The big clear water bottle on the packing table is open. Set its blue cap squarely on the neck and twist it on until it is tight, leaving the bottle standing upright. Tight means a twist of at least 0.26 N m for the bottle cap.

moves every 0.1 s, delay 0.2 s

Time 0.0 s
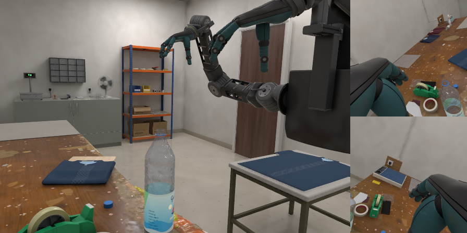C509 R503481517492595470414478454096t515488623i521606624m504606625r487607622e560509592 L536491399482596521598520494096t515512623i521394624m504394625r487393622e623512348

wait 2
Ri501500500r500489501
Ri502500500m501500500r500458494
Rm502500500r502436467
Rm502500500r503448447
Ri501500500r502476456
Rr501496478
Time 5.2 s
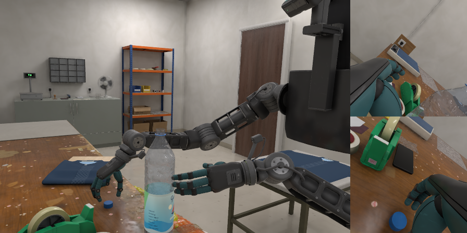C509 R441609475500600499414500449056t515512624i524582625m506582625r490540566e538567536 L513564418423522560561501579096t515526615i521381616m504381618r487380613e644589381

L500500500
hold
hold
R500502500
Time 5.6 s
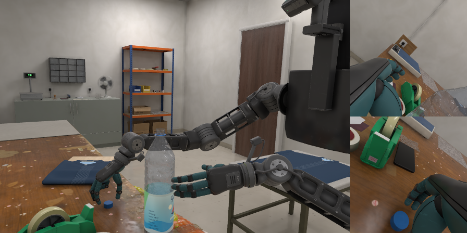C509 R441611475500600499414500449056t515512624i524582625m506582625r490540566e538567536 L512565418422521559560500580096t515526615i521381616m504381618r487380613e644590383

R501504500
R502506500
R502506500
R502507500
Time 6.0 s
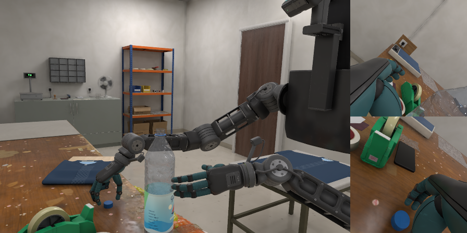C509 R441611475500600499414500449056t515512624i524582625m506582625r490540566e538567536 L512565418422521559560500580096t515526615i521381616m504381618r487380613e644590383

R502507500
R502506500
R501505500
R501506500
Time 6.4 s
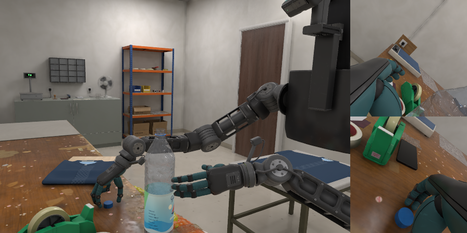C509 R442614475500600499414500449056t515512624i524582625m506582625r490540566e539568536 L512565418422521559560500580096t515526615i521381616m504381618r487380613e644590383

R502507500
R501500500
hold
Rm501501500
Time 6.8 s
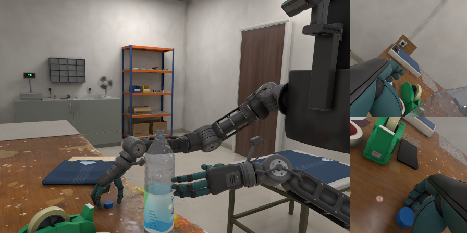C509 R442615475500600499414499449056t515511624i524582625m506581625r490540566e540568536 L512565418422521559560500580096t515526615i521381616m504381618r487380613e644590383

hold
hold
R501500500
hold
R501499501
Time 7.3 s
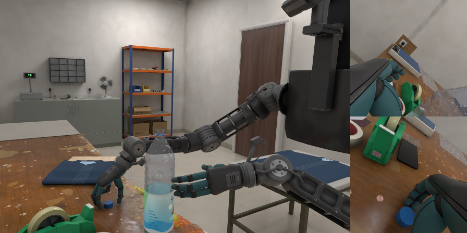C509 R442615475500600499414500449056t515511624i524582625m507582625r490540566e540568536 L512565418422521559560500580096t515526615i521381616m504381618r487380613e644590383

hold
Rm499500500
hold
hold
R499499497t500505500i500495500m500495500 L497499503
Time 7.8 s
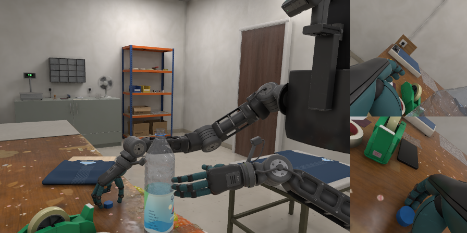C509 R442615475500600499414500449056t515511624i524582625m506583625r490540566e540568536 L512565418422521559560500580096t515526615i521381616m504381618r487380613e644590383

R498499495 L493499508
R497499495t500505500i500495500 L487498515
Rt500504500i500495500m500495500 L481499520
Rt500504500i500495500m500495500 L475501524
Rt500504500i500495500 L473504525e474497521
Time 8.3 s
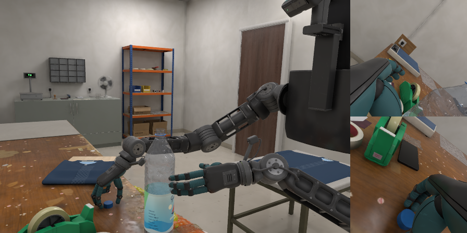C509 R442614474500600499414500449047t515516624i524578625m506578625r490540566e539568535 L510565421422521559560500580096t515526615i521381616m504381618r487380613e642590386

Rt500504500i500495500m500495500 L473505523
Rt500504500i500495500m500496500 L475506519
Rt500504500i500495500m500496500 L480505514
Rt500504500i500495500m500495500 L485504511
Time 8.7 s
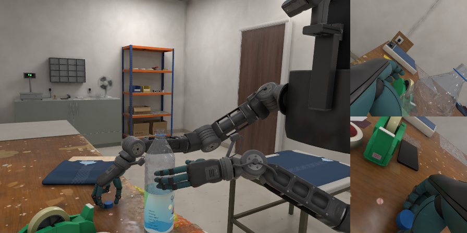C509 R442614474500600499414500449037t515520624i524572625m506573625r490540566e539568534 L500566431422521559560500580096t515526615i521381616m504381618r487380613e632589394

Rt500505500i500495500 L491503507
Rt500505500i500495500m500495500 L494502504
Rt500502500i500499500m500499500
Rt500506498i499497499m500498499r500500499
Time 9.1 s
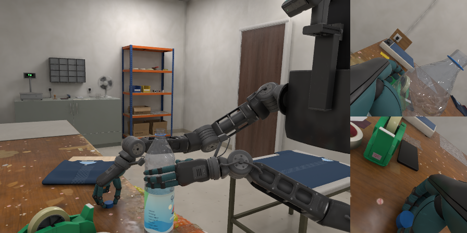C509 R442614474500600499414500449028t515524625i524566626m506567625r490540566e539568534 L493568436422521559560500580096t515526615i521381616m504381618r487380613e626588400

Rt500508498r500500497
Rt501510498i499495499m500496499
Rm500495499r500500497 L500500500
R500497500r500500497 Lt500495503i500503503m500505504r500505503
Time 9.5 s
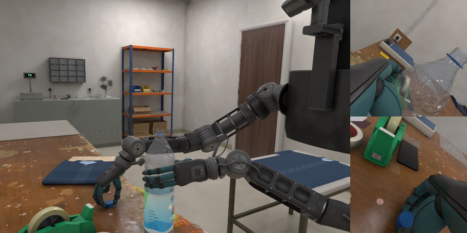C509 R442614474500600499414500449026t515525624i524565626m506567625r490540565e539568535 L492568436422521559560500580096t515526615i521381616m504381618r487380613e626588400

R500491500
R500480500501499500500r500500497 Li500505503m500506503r500505503
R501466499500498500500 Lt500498501i500507504m500507503r500504503
R502454498500496500500 Li500506504m500506503r500504503
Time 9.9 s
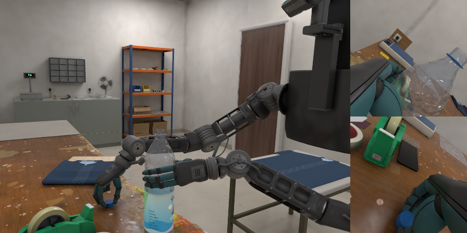C509 R442613474500600499414500449026t515525624i524565626m506566626r490540561e539568535 L492568436422521559560500580096t515522617i521383618m504384620r487383616e626588400

R504448496500492500500r500501498 Lt500498501r500504503
R505447495500489500500 Lt500498501i500507503m500504502r500505503
R507448494500487500500 Lt500497501i500508503m500505501r500505503
R508449494500487499500 Lt500496503m500505501r500506502
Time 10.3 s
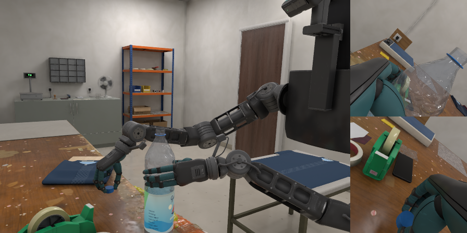C509 R443597473500600500417500444026t515525625i524565626m506566626r490541559e536564537 L492568436422521559560500580096t515520619i521389622m504391624r488388619e626588400

R508449494500486499500 Lt500496502r500506501
R508449494500486500500 Lt500496502i500497499m500506500r500505500
R508449494500486500500 Lt500494502r500504500
R508449494500487500500 Lm500505500r500504500
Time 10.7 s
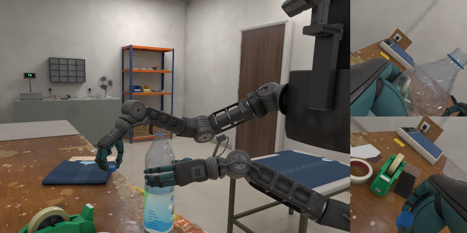C509 R446576471500600500428500430026t515525625i524565626m506566626r490541557e532557537 L492568436422521559560500580096t515516621i521396625m504396625r488395622e626588400

R508449493500487499500 Lm500501500r500505500
R508450492500486499500 Lt500498501
R510450492500486500500 Lt500491501r500499500
R513452490500486500500 Lr500499500
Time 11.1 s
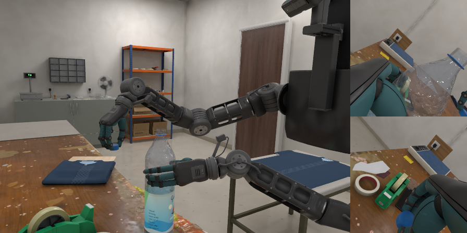C509 R449556468500600500443500418026t515525625i524565626m506566626r490541557e528548534 L492568436422521559560500580096t515511623i521393624m504401625r488400622e626588400

R518455486500486500500 Lt500494500
R525462481500486500500 Lt500496500
R532469476500487500500 Lt500495500
R538480472500488500500 Lt500494500
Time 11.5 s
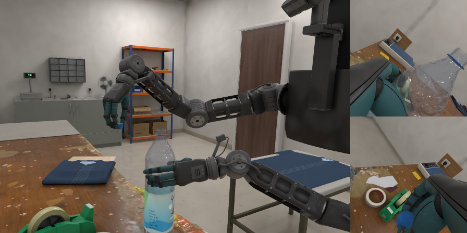C509 R454536464500600500460500408026t515525625i524565626m506566626r490541557e524538528 L492568436422521559560500580091t515502624i521393624m504400625r488399621e626588400

R542489469500490499500 Lt500498500i500501500m500502500
R544498468500492499500 Lt500495501i500504502m500504501r500502501
R544503467500493499500 Lt500494501m500505501
R543506468500494500500 Lt500492501i500504502
